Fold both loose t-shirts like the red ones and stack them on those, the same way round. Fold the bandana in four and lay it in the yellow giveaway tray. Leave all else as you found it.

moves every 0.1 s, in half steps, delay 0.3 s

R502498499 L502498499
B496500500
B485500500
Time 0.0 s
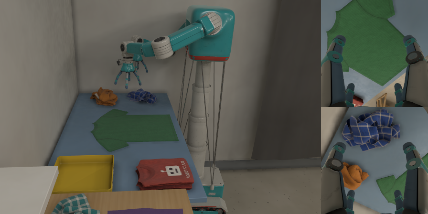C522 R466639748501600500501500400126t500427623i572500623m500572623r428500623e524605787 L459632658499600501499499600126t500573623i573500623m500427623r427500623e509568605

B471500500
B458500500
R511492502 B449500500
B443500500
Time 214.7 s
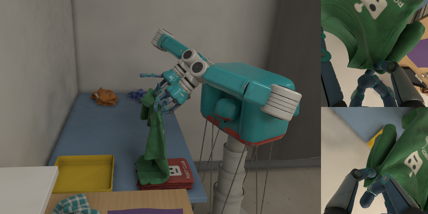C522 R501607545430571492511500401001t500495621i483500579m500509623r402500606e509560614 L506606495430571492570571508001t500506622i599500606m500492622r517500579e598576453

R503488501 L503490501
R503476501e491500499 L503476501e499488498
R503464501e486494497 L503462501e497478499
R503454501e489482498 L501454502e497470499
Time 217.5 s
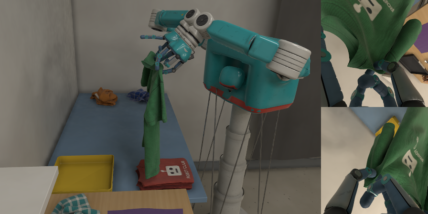C522 R502567545430571492511500401001t500495621i483500579m500509623r402500606e504536611 L506566495430571492570571508001t500506622i599500606m500492622r517500579e597544453

hold
hold
hold
hold
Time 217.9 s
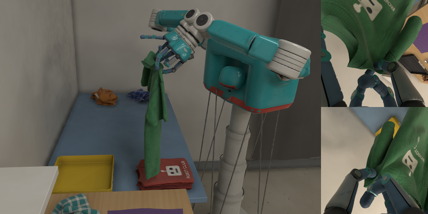C522 R501567544430571492511500401001t500495621i483500579m500509623r402500606e504536611 L506566495430571492570571508001t500506622i599500606m500492622r517500579e597544453

hold
hold
hold
hold
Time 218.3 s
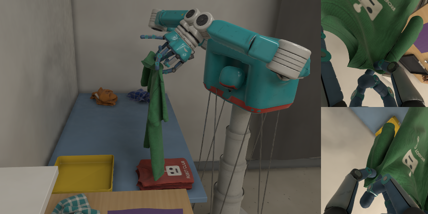C522 R501567544430571492511500401001t500495621i483500579m500509623r402500606e504536611 L506566495430571492570571508001t500506622i599500606m500492622r517500579e597544453

hold
hold
hold
hold
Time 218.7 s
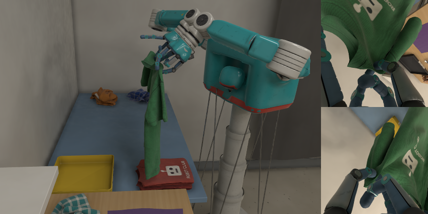C522 R501567545430571492511500401001t500495621i483500579m500509623r402500606e504536611 L506566495430571492570571508001t500506622i599500606m500492622r517500579e597544453

hold
hold
hold
hold
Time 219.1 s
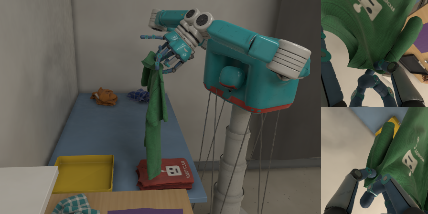C522 R501567545430571492511500401001t500495621i483500579m500509623r402500606e504536611 L506566495430571492570571508001t500506622i599500606m500492622r517500579e597544453

hold
hold
hold
hold
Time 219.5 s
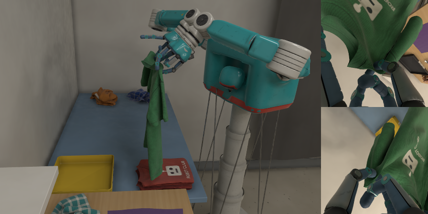C522 R501567545430571492511500401001t500495621i483500579m500509623r402500606e504536611 L506566495430571492570571508001t500506622i599500606m500492622r517500579e597544453

hold
hold
B497500500
B488500500
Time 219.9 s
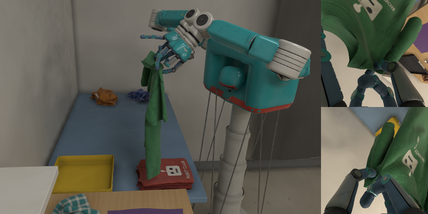C522 R501567545430571492511500401001t500495621i483500579m500509623r402500606e504536611 L506566495430571492570571508001t500506622i599500606m500492622r517500579e597544453

B475500500
R511492506498500501500 L511492506 B462500500
R513492506 B452500501
B444500501
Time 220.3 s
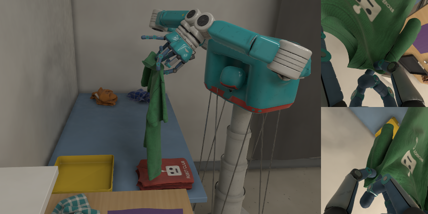C522 R504567546430571492511500401001t500495621i483500579m500509623r402500606e506536612 L508566496430571492571570508001t500506622i599500606m500492622r517500579e599544454

B441500501
B439500501
B440500501
B446500502
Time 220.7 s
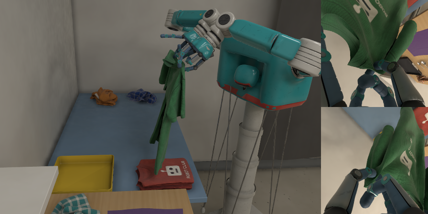C522 R527567558430571492511500401001t500495621i483500579m500509623r402500606e529536624 L532565508430571492570571508001t500506622i599500606m500492622r517500579e622544466

B454500502
B465500502
B477500502
B490500501
